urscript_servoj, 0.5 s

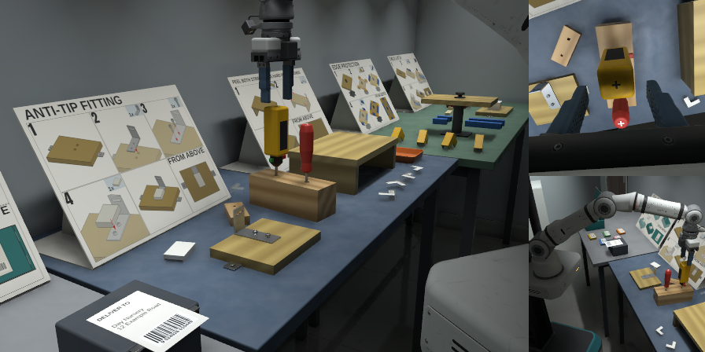R joints -10 52 49 0 79 -18, 758 128 1050, -1 0 -100, 47 -88 -1, 62. Torso joints 525. Base. Camera -232 525 1179, 90 -33 -28, -35 -94 -1
servoj([-0.1797, 0.9162, 0.8527, 0.0047, 1.3774, -0.3095])
rq_move(111)
set_torso([0.525])
set_base([0.000, 0.000, 0.0000])

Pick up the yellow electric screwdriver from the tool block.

servoj([-0.1801, 0.9612, 0.9448, 0.0071, 1.2431, -0.3189])
